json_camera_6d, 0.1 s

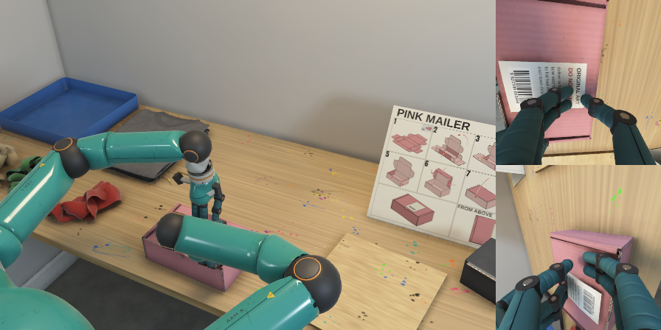R -62 187 1244, 33 26 91, -31 94 -16, 14, tips 0 -16 145, 12 14 146, -12 14 146. L -86 133 1323, 11 74 66, 50 -62 61, 11, tips 0 12 145, 12 -16 148, -12 -17 148. Base. Camera 954, -4 -82 -57
{"right": {"position": [-0.062, 0.187, 1.244], "rotation": [0.891, 0.232, -0.391, -0.312, 0.937, -0.155], "gripper": 0.014, "thumb": [0.000, -0.016, 0.145], "index": [0.012, 0.014, 0.146], "middle": [-0.012, 0.014, 0.146]}, "left": {"position": [-0.086, 0.133, 1.323], "rotation": [-0.860, -0.260, 0.440, 0.497, -0.619, 0.608], "gripper": 0.011, "thumb": [0.000, 0.012, 0.145], "index": [0.012, -0.016, 0.148], "middle": [-0.012, -0.017, 0.148]}, "base": [0.000, 0.000, 0.000]}

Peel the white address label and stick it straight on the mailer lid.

{"right": {"position": [-0.061, 0.191, 1.247], "rotation": [0.890, 0.232, -0.393, -0.312, 0.937, -0.154], "gripper": 0.018, "thumb": [0.000, -0.016, 0.146], "index": [0.012, 0.019, 0.148], "middle": [-0.012, 0.019, 0.148]}, "left": {"position": [-0.087, 0.146, 1.315], "rotation": [-0.859, -0.260, 0.441, 0.499, -0.617, 0.608], "gripper": 0.015, "thumb": [0.000, 0.012, 0.146], "index": [0.012, -0.020, 0.150], "middle": [-0.012, -0.018, 0.149]}, "base": [0.000, 0.000, 0.000]}
